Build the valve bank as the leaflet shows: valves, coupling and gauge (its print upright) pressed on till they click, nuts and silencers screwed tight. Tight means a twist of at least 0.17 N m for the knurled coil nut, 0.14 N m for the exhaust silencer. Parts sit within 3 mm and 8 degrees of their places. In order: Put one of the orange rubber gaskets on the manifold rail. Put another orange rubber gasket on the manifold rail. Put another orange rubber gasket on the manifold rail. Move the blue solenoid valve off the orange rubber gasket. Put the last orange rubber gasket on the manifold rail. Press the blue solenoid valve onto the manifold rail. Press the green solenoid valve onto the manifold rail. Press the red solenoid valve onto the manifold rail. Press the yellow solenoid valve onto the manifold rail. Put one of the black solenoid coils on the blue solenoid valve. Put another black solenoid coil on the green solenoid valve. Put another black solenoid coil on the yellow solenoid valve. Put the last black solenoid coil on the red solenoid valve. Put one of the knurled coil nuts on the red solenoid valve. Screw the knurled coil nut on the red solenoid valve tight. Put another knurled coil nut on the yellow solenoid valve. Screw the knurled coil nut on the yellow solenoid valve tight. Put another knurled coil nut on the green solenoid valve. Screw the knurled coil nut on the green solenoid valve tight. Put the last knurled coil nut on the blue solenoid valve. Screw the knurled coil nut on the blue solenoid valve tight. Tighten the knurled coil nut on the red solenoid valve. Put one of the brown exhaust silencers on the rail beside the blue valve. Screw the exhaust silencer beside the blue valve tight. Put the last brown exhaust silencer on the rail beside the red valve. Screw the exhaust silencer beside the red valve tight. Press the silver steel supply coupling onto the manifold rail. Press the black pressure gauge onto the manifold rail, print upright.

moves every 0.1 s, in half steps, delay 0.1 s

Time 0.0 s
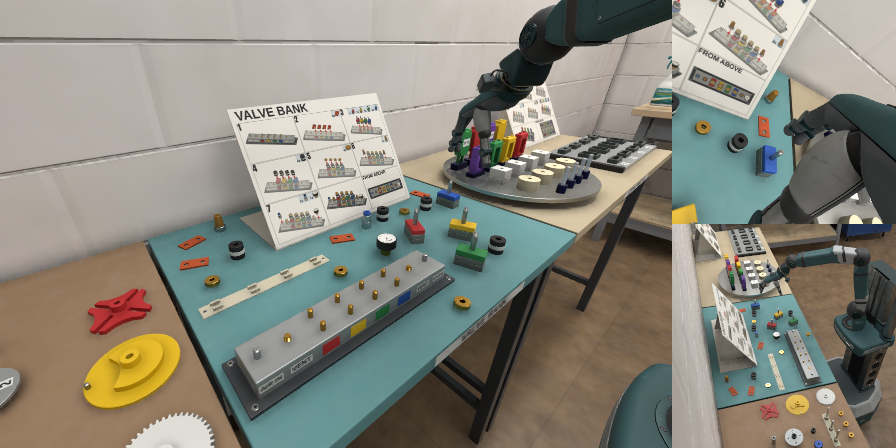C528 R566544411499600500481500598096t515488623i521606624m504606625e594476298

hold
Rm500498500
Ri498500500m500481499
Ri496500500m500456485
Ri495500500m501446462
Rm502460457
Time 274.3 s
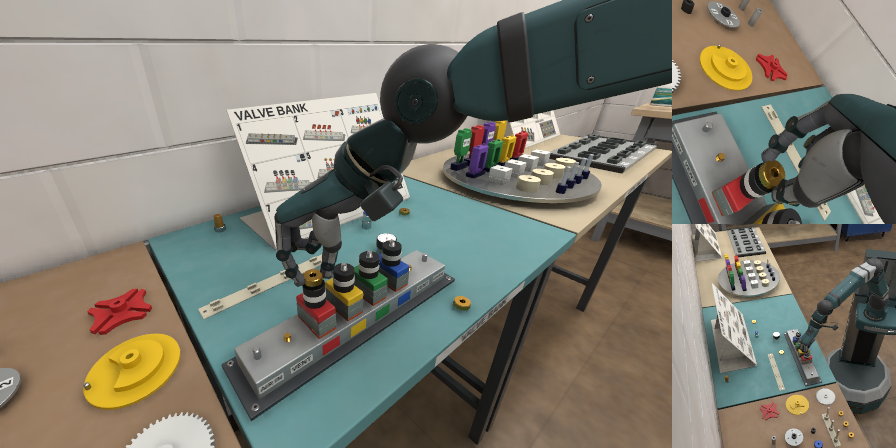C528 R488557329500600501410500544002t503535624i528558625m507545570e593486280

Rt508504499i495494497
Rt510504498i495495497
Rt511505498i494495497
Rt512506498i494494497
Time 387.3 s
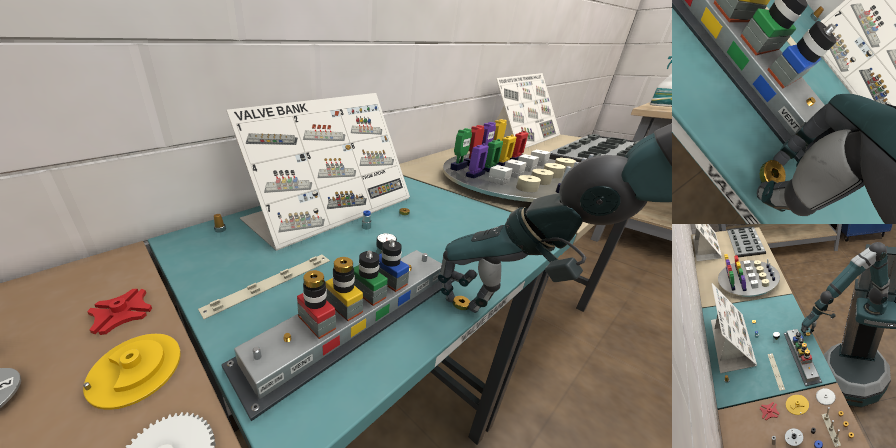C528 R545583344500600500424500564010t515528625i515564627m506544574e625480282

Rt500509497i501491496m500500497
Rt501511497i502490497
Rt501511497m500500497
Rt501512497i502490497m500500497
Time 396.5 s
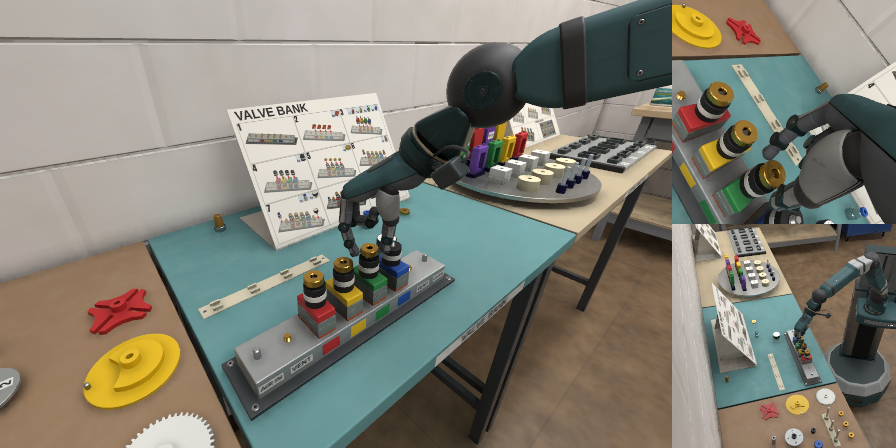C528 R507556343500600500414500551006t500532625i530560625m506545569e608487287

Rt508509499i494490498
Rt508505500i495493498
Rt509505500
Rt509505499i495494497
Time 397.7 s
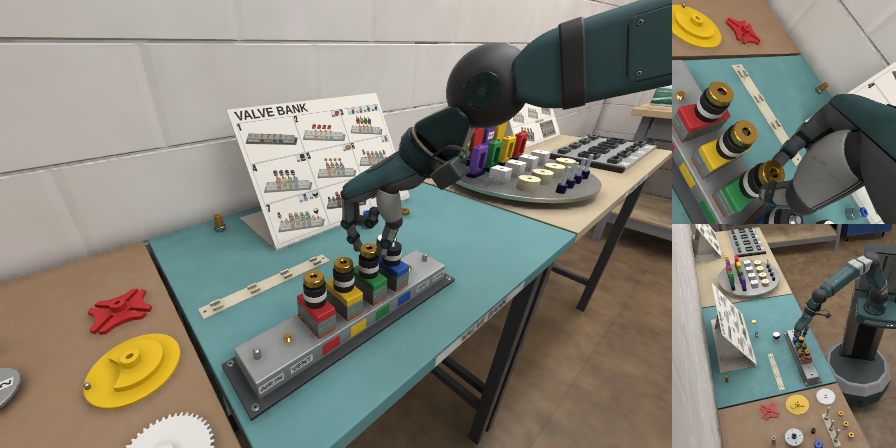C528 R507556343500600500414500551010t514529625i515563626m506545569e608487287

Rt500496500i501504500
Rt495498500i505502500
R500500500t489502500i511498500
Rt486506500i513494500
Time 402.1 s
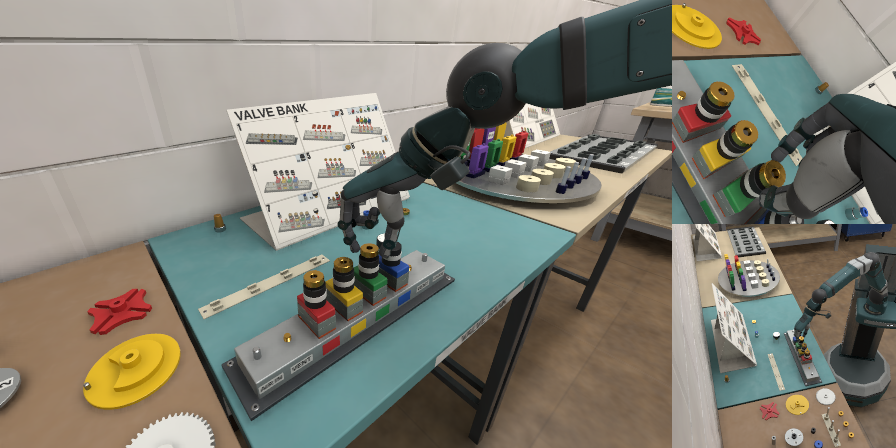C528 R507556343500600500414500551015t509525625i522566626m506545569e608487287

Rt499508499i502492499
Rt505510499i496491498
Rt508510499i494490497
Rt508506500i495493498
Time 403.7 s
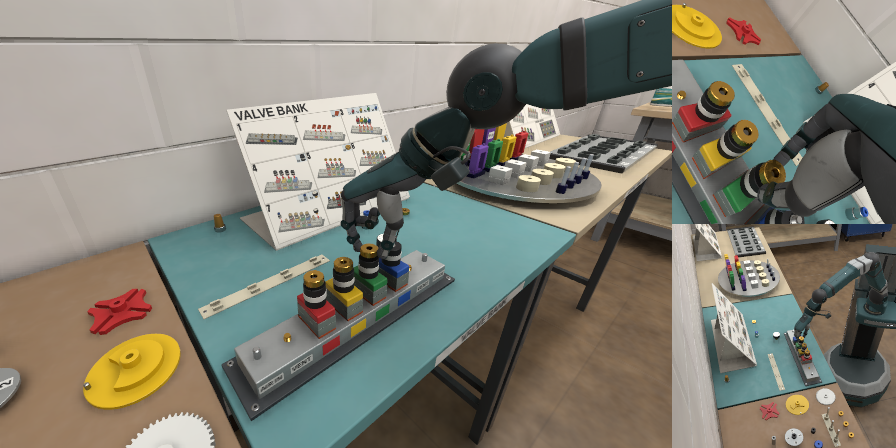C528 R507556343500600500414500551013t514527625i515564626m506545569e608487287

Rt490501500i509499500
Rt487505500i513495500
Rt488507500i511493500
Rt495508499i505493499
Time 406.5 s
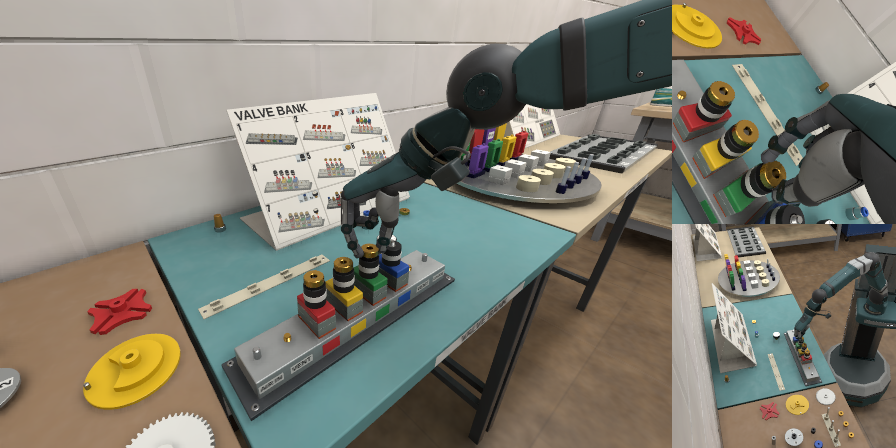C528 R507557343500600500414500551001t502535624i528557625m506545569e608487287

Rt509505499i496494498
Rt510505499i495494498
Rt510505498i494494497
Rt511506498i494494497
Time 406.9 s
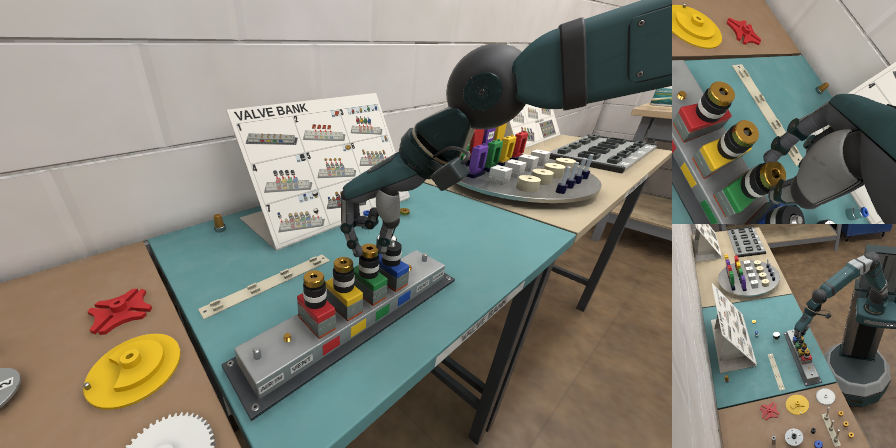C528 R507556343500600500414500551004t505532625i525559626m506545569e608487287

Ri494493497
Rt509508498
Ri497491498
Rt503499500i498502500
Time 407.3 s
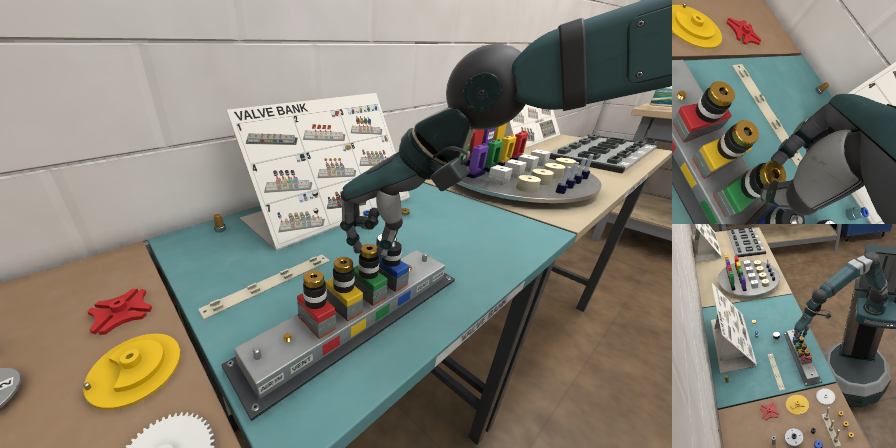C528 R507557343500600500414500551010t513529625i517562626m506545569e608487287

Rt501496500i499504500
Rt500496500i501504500
Rt495498500i505502500
Rt489502500i510499500
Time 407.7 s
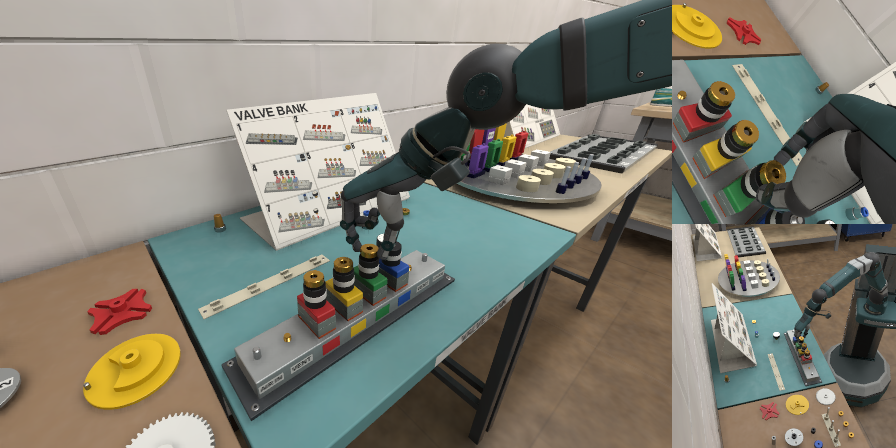C528 R507557343500600500414500551015t514525625i516566626m506545569e608487287

Rt486506500i513495500
Rt490507499i510493499
Rt497508499i504492499
Rt504509499i497491498
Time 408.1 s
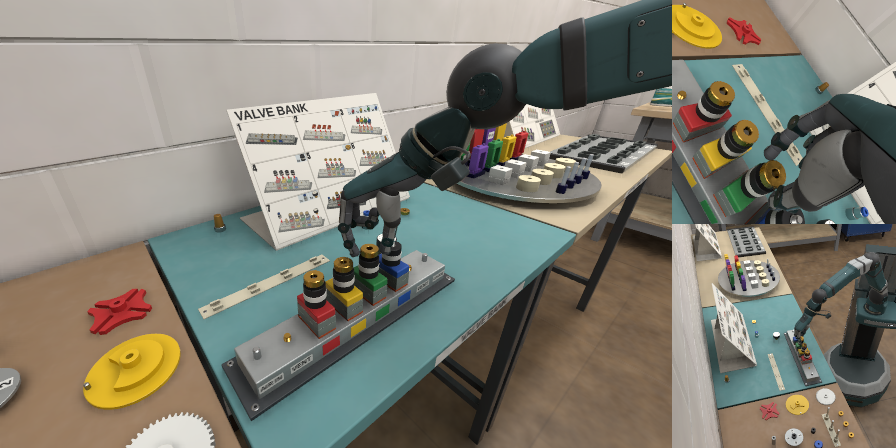C528 R507556343500600500414500551007t500531625i530560625m506545569e608487287

Rt507510499i494490498
Rt508506500i495493498
Rt508505500i496494498
Rt508505500i495494498
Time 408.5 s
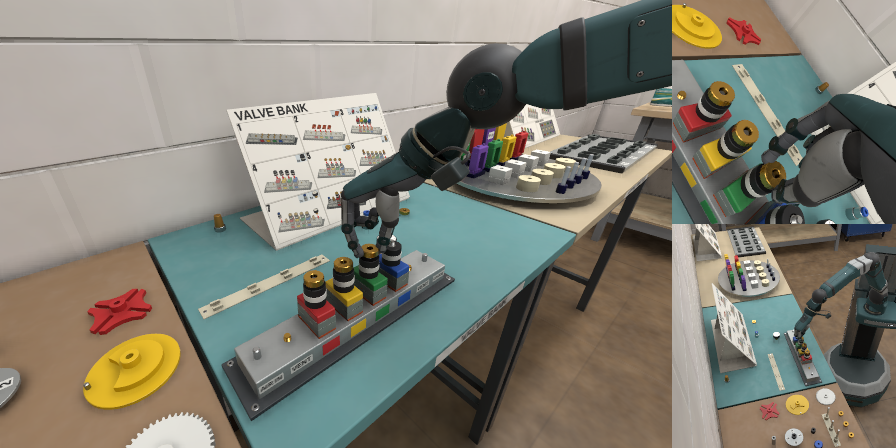C528 R507556343500600500414500551002t503534625i527557626m506545569e608487287

Rt509505499i495495497
Rt510505498i494495497
Rt511506498i495494497
Rt511507498i495493498
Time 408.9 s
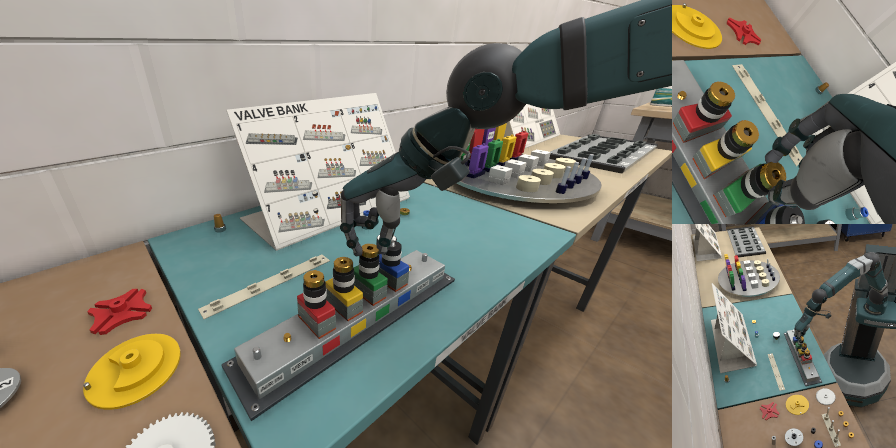C528 R507557343500600500414500551007t506531625i522560626m506545569e608487287

Rt510508498i495492498
Rt509509498
Rt504500500i497500500
Rt502497499i499503499
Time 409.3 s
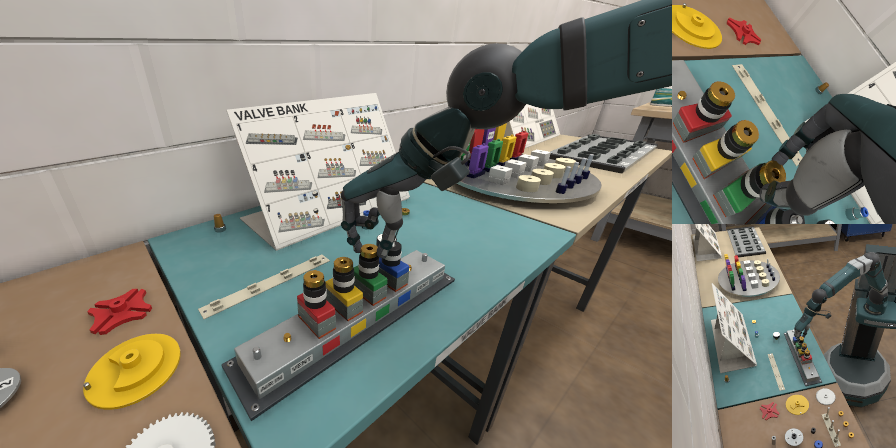C528 R507556343500600500414500551010t513528625i516562626m506545569e608487287

Rt501496499i500504499
Rt497497499i503503499
Rt491500500i508500500
Rt487504500i513496500
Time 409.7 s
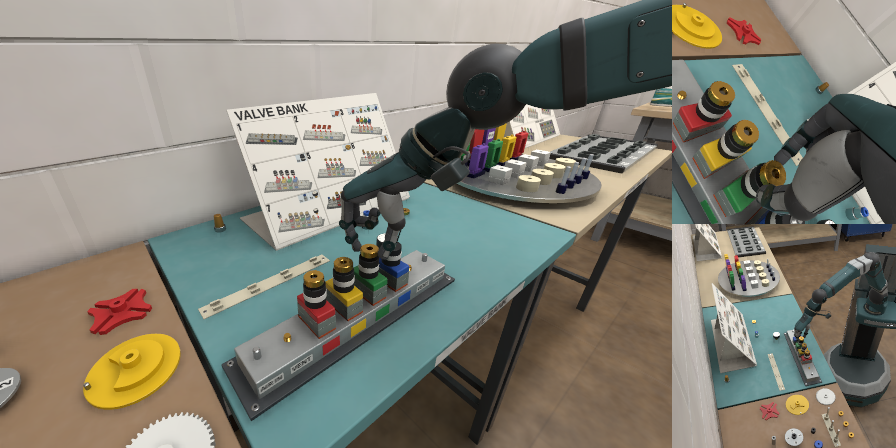C528 R507557343500600500414500551016t514525624i516566625m506545569e608487287

Rt487507500i512493500
Rt493508500i506493500
Rt501509500i499492499
Rt507510500i495490498
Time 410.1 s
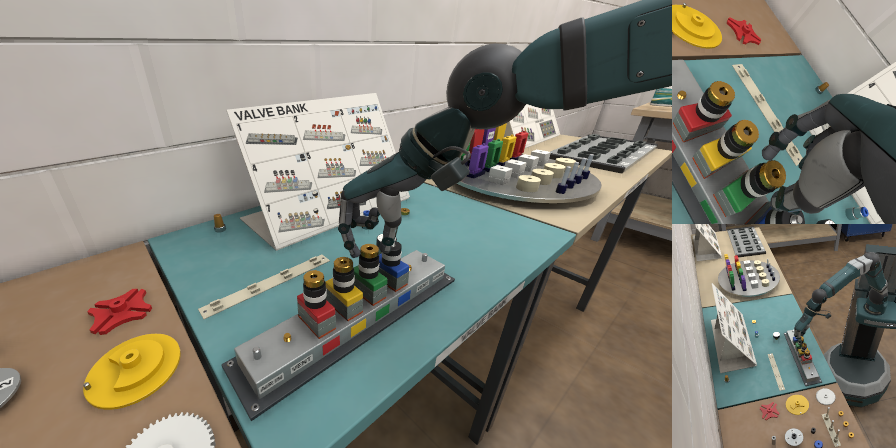C528 R507556343500600500414500551005t499532624i530559626m506545569e608487287

Rt508509499i494491497
Rt508505500i495493498
R500502500t509505500i496494498
Rt510505499i496494497
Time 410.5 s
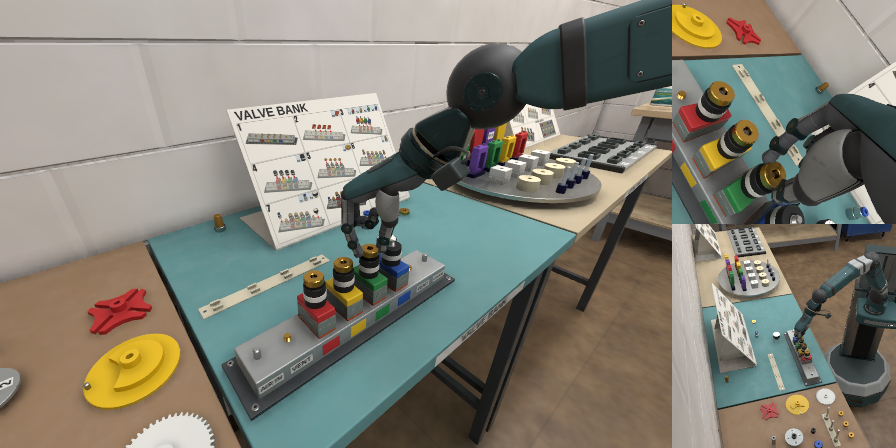C528 R507556343500600500414500551002t502534625i527557626m506545569e608487287

Ri495494497
Rt511506498i494494497
Rt512506498i494494497
Ri495493497
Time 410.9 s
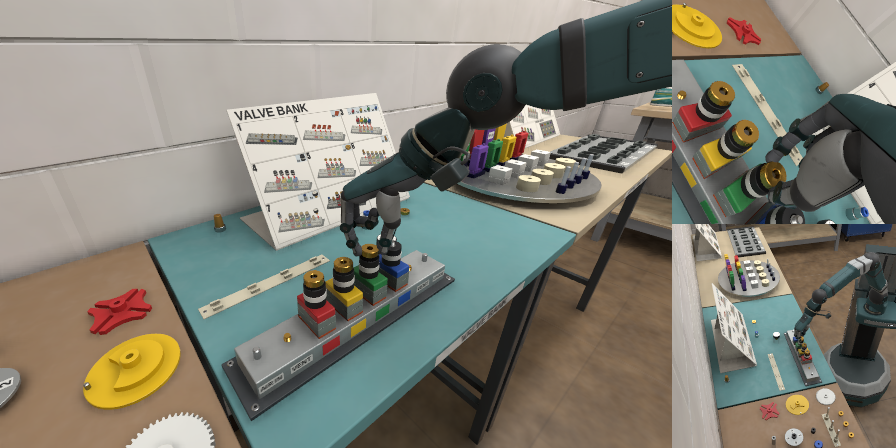C528 R507557343500600500414500551006t505531625i523560626m506545569e608487287

Rt510509498i496492498
Rt508510498
Rt504498500i498501500
Rt502495500i499504500
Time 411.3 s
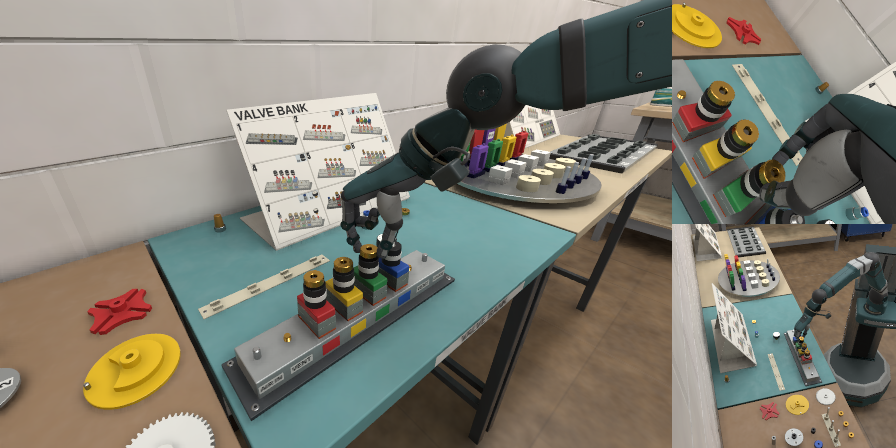C528 R507557343500600500414500551010t513529625i516563626m506545569e608487287

Rt499496499i501503499
Rt494499500i506501500
Rt488503500i511497500
Rt487506500i513494500
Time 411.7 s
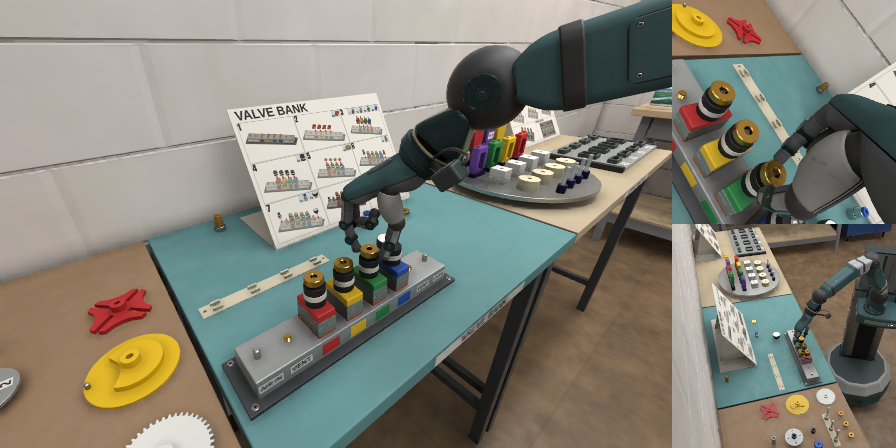C528 R507557343500600500414500551016t513525625i518566626m506545569e608487287

Rt491508500i509493500
Rt498508500i502493499
Rt505510499i496491498
Rt508510499i494490497
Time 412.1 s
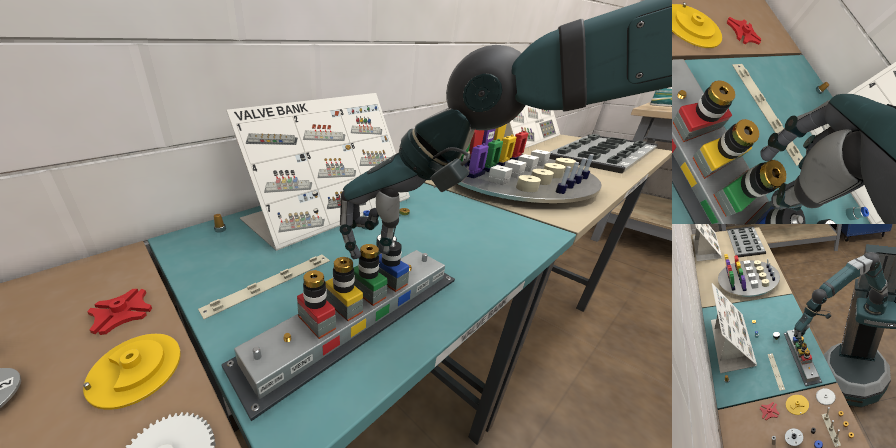C528 R507557343500600500414500551003t500533625i530558626m506545569e608487287

Rt508506500i495493498
Rt508505500
Rt509505499i495494497
Rt509505498i494494497
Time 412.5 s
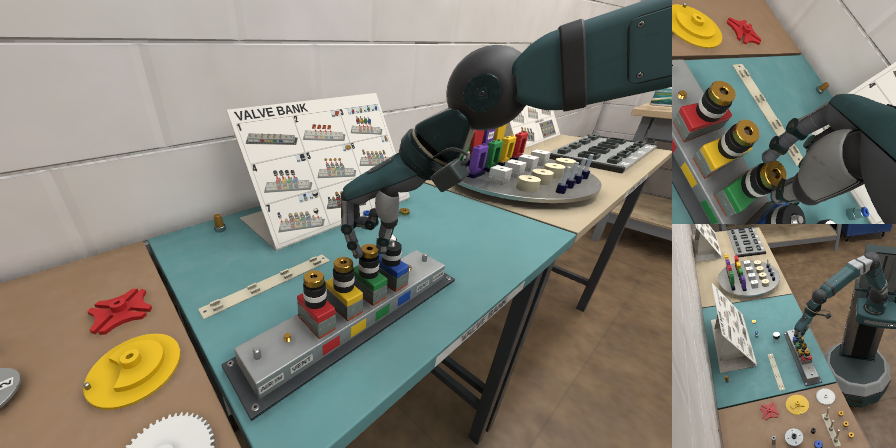C528 R507557343500600500414500551003t503533625i527558626m506545569e608487287

Rt510505498i494494497
Rt510506498i494493497
Rt510508498i495492497
Rt509509498i496492497
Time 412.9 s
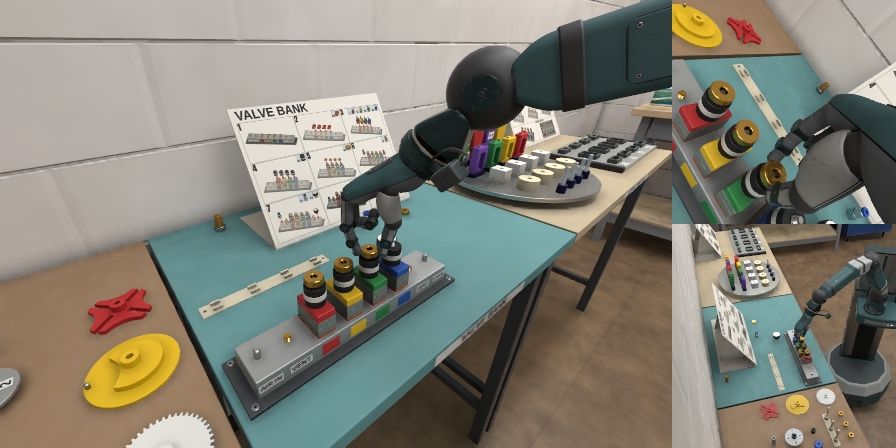C528 R507557343500600500414500551008t508530625i521561626m506545569e608487287

hold
Rt503499500i498501500
Rt501496500i499504500
Rt500495500
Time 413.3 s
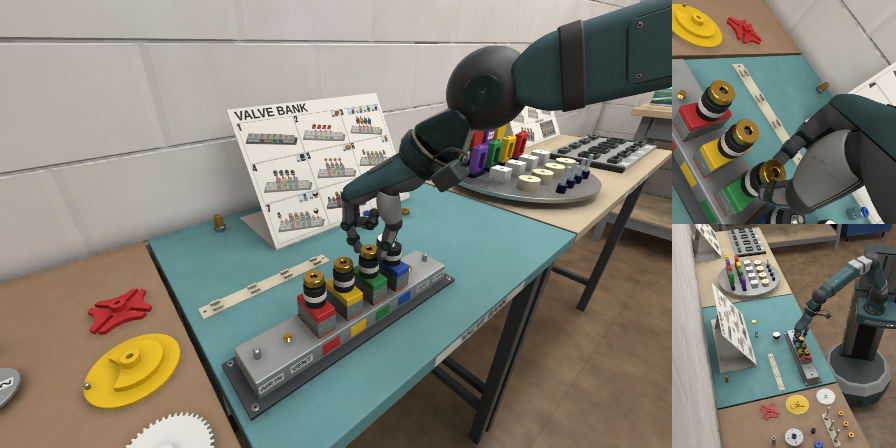C528 R507557343500600500414500551010t514529625i516563626m506545569e608487287

Rt496497500i503502500
Rt490501500i509499500
Rt487505500i513495500
Rt488507500i511493500
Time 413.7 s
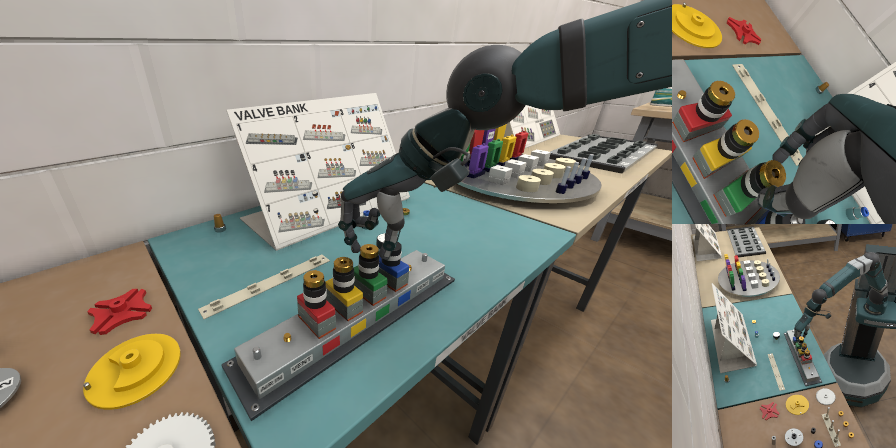C528 R507557343500600500414500551015t507525625i522565626m506545569e608487287

Rt495508499i505493499
Rt503509499i498492498
Rt508510499i495490498
Rt509506500i495493499
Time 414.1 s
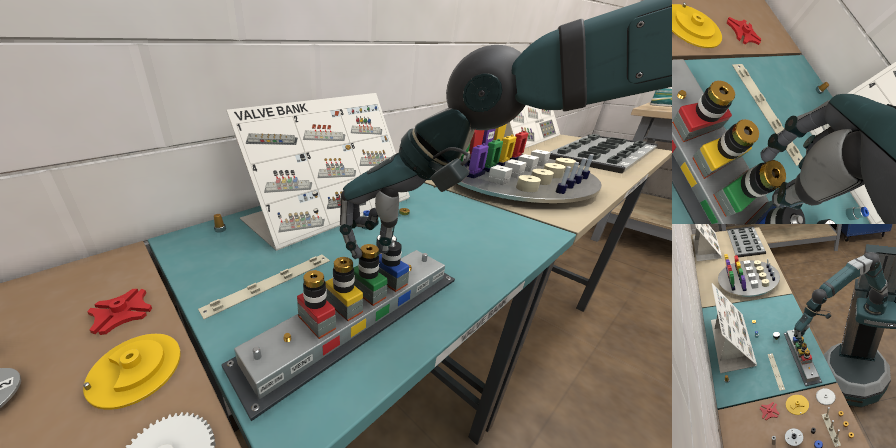C528 R507557343500600500414500551002t501534625i529557625m506545569e608487287

hold
Rt508504499i495494497
Rt509505499i495494497
Rt509505499i494494497
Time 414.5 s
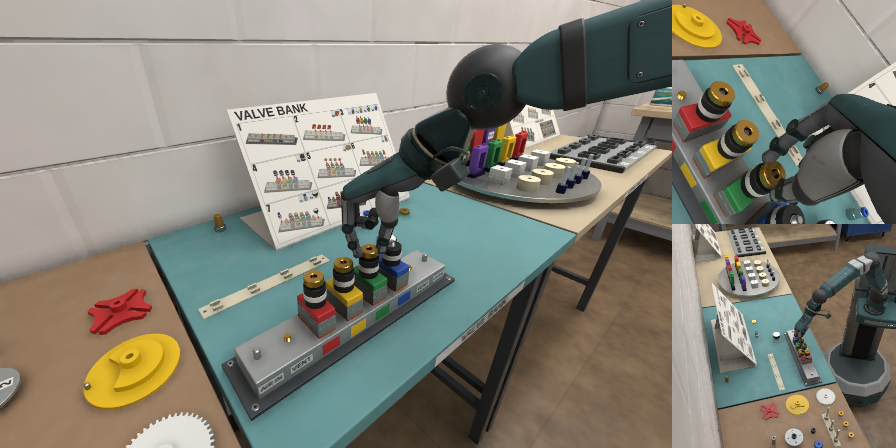C528 R507557343500600500414500551003t504533625i526558626m506545569e608487287

Rt510506498i494494497
Rt510507498i494493497
Rt510508497i495492497
Ri497492497
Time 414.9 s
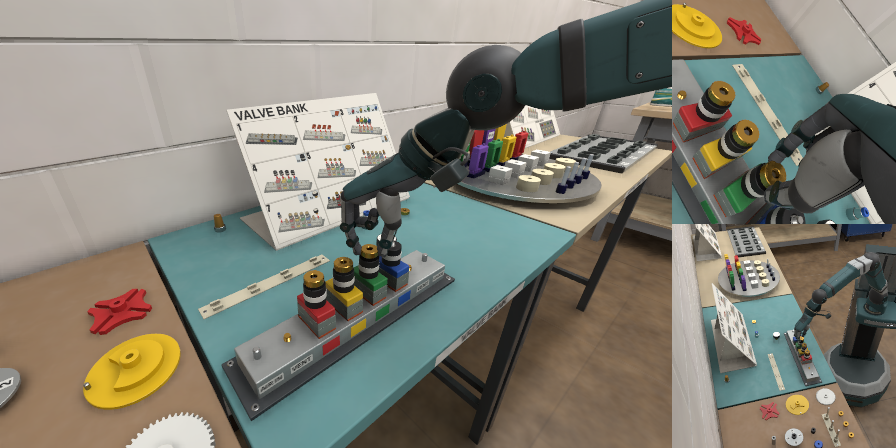C528 R507557343500600500414500551009t510529625i519561626m506545569e608487287

Rt504500500i497500500
Rt502497500i499503500
Rt502496500i500504500
Rt499497500i503503500
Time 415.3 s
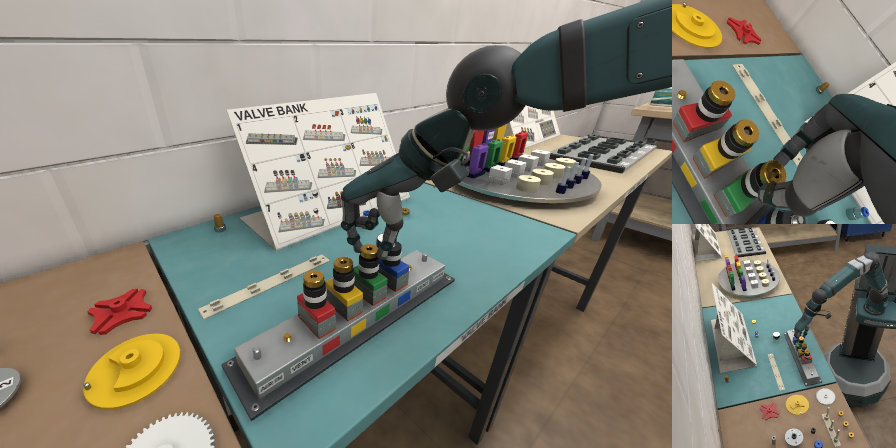C528 R507557343500600500414500551013t514527625i515564626m506545569e608487287

Rt493499500i508501500
Rt487504500i512497500
Rt486507500i512494500
Rt492508500i507493500
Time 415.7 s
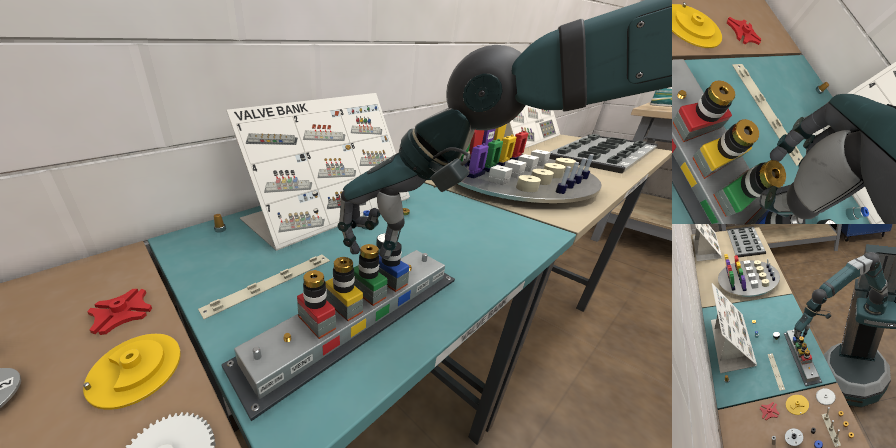C528 R507557343500600500414500551015t507525625i524565626m506545569e608487287

Rt500508500i500492499
Rt506510499i495490498
Rt508509499i494490497
Rt508505499i496494498
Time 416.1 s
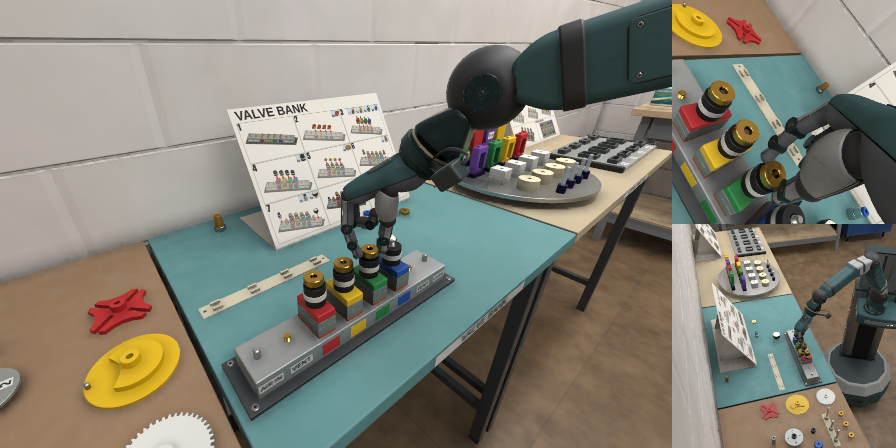C528 R507557343500600500414500551001t502535625i528556626m506545569e608487287

Ri496494498
Rt509505499i496494497
Rt510505499i495495497
Rt511505498i494495497
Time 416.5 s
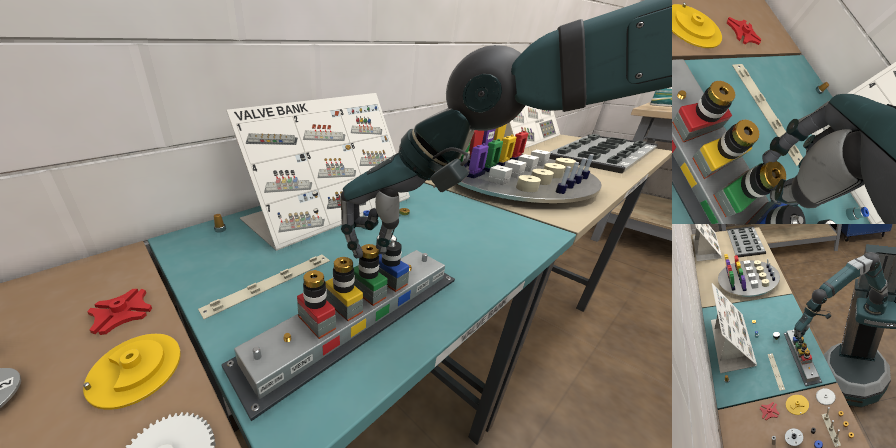C528 R507557343500600500414500551003t503533625i526558626m506545569e608487287

Rt511506498i494494497
Rt510507498i494493497
Rt509509498i495492497
Rt508509498
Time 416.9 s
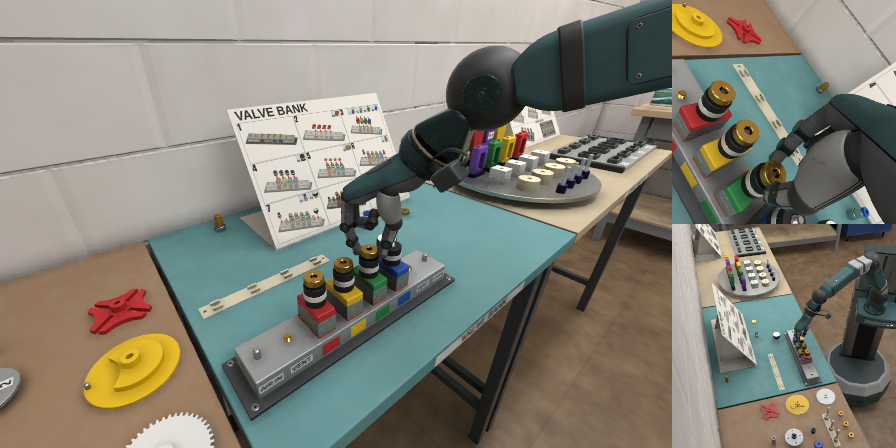C528 R507557343500600500414500551009t510529625i519562626m506545569e608487287

Rt503499500i498501500
Rt502496499i500504500
Rt500496500i501504500
Rt495498500i505502500
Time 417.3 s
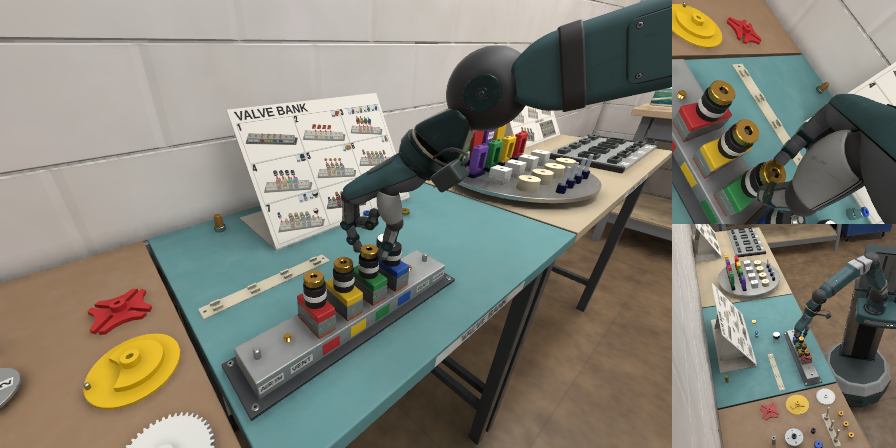C528 R507557343500600500414500551013t514526625i515564626m506545569e608487287

Rt489502500i510498500
Rt487506500i513494500
Rt490508500i510493500
Rt496508500i503493500
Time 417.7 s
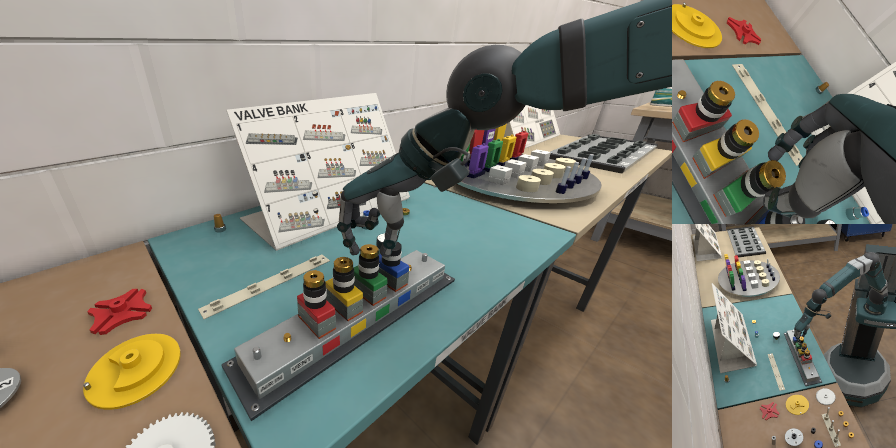C528 R507557343500600500414500551011t502528625i528562626m506545569e608487287

Rt504509499i497491498
Rt508510499i494490497
Rt509506500i495493498
hold
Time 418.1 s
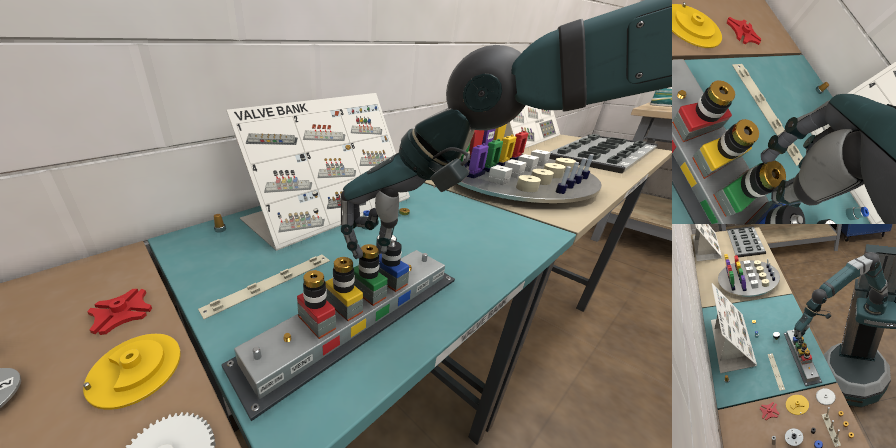C528 R507557343500600500414500551002t503534625i528557626m506545569e608487287

Rt508505499i495494498
Rt509505498i495494497
Rt510505498i494494497
Rt511506498i494494497
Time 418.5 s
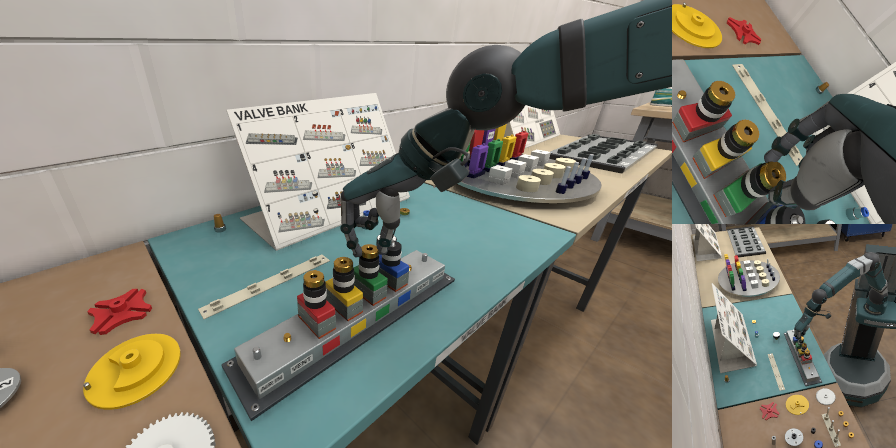C528 R507557343500600500414500551006t505531625i524560626m506545569e608487287

Rt511508498i495493497
Rt510509498i495492497
Rt509509498
Rt504500500i497500500
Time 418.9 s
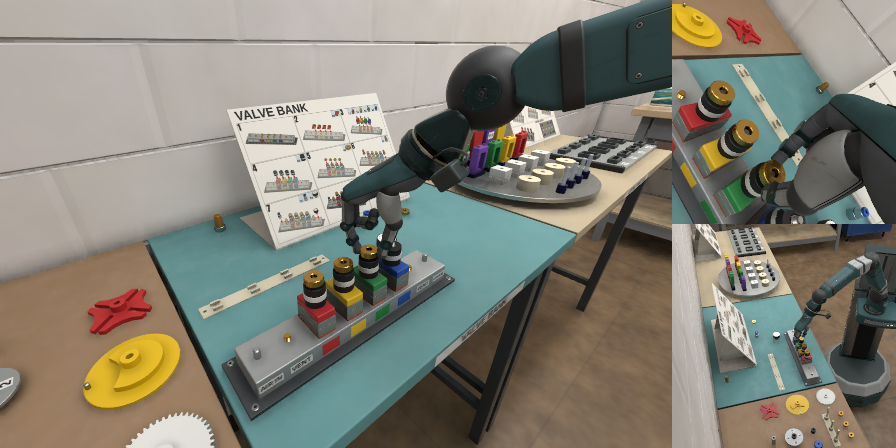C528 R507557343500600500414500551010t512529625i517563626m506545569e608487287

Rt502497500i499503500
Rt501496500i500504500
Rt497497499i503502499
Rt492500500i509499500
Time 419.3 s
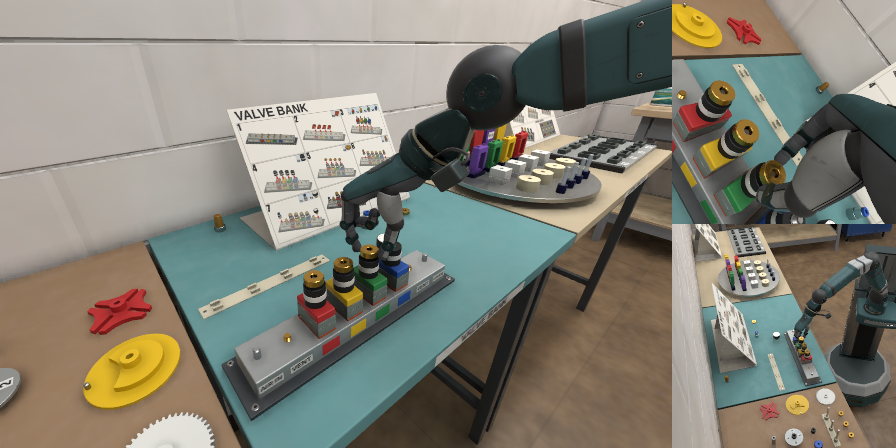C528 R507557343500600500414500551015t515525625i515566626m506545569e608487287

Rt487504500i513496500
Rt487507500i512493500
Rt493508500i506493500
Rt501509500i499492499
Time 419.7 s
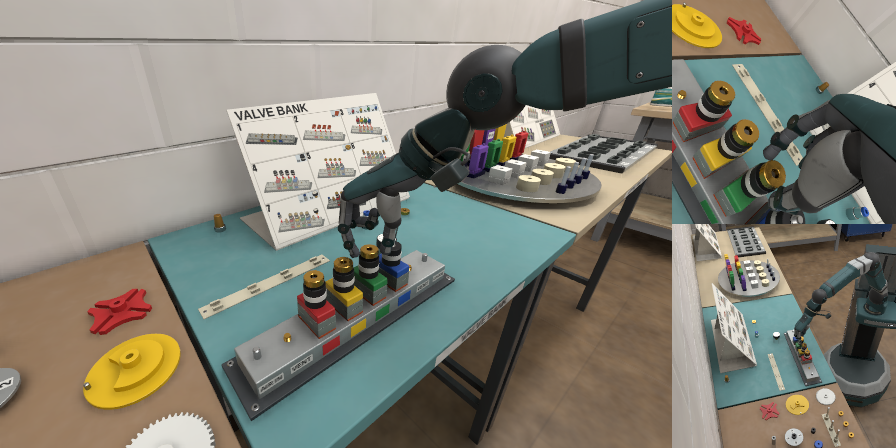C528 R507557343500600500414500551009t500529625i530561626m506545569e608487287

Rt507510499i494490498
Rt508509499i494491497
Rt509505500i496493498
Rt509505500i496494498
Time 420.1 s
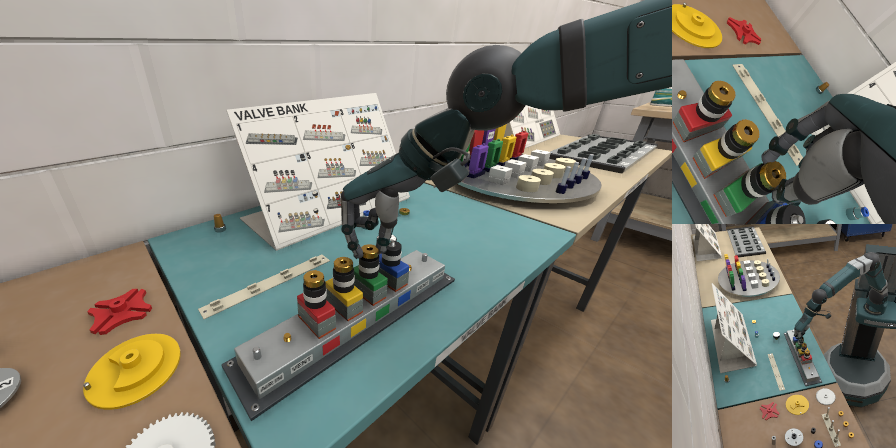C528 R507557343500600500414500551001t502535625i527557626m506545569e608487287

Rt509505499i495494497
Rt509505498i494494497
Rt510506498i494494497
Rt510506498i494493497
